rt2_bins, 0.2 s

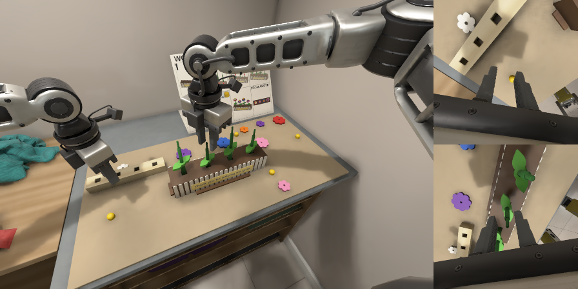R 446 -66 977, 1 0 -100, -78 -63 -1, 29. L 430 188 931, 0 0 -100, -78 -63 0, 29. Base. Head -13 44. Camera 120 -18 1286, 70 -16 -69, -22 -98 0

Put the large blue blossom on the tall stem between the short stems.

0 138 122 163 128 127 123 188 128 128 128 128 128 128 188 128 128 128 128 128
